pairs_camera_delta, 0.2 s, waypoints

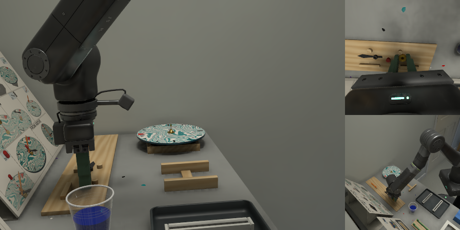R -164 121 620, 3 97 23, 24 22 -95, 20. Camera 275, -3 -97 -23

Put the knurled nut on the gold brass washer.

position x=-1 y=-20 z=-4 rotation rx=-0.3 ry=-0.6 rz=+0.2 grip=-10
